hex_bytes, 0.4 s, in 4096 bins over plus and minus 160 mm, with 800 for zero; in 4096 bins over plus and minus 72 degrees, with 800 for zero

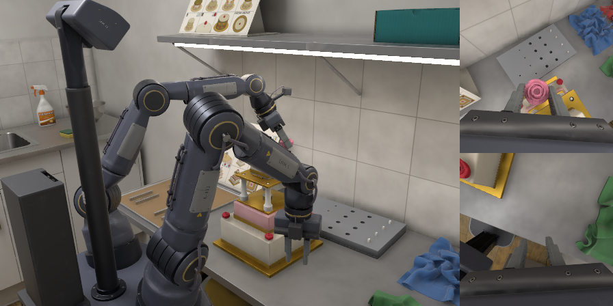R 152 608 911, 0 100 0, 94 0 -33, 33. L 171 419 1291, 50 86 6, 12 0 -99, 40. Base. Camera 749, -1 33 94, 100 3 0

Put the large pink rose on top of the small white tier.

800800800800800800B436ABAC64AF8647F975EB28800800800
